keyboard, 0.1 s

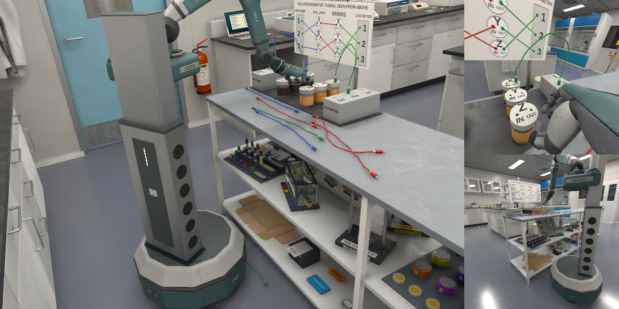R 270 507 1709, 25 84 49, 92 -5 -38, 9, tips 18 30 106, 18 65 108, 6 43 74. Base. Camera 1437, -4 44 90, 100 8 0

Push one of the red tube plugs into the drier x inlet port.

> a19 f5 w20 k2 q4 j1
